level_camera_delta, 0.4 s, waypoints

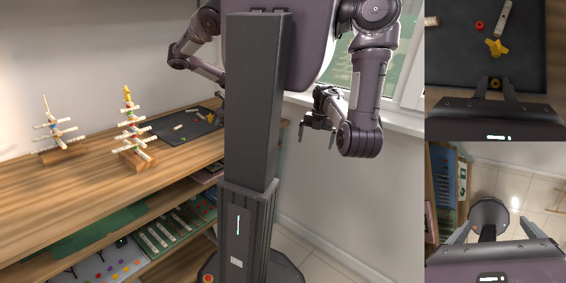R 419 522 973, 0 100 0, 85 0 -53, 110. L 32 589 1328, -32 88 35, 73 0 68, 32. Base. Camera 611, -1 47 88, 100 1 0

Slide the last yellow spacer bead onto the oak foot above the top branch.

R500500500500500500500 L500500500499500499468 B500500500
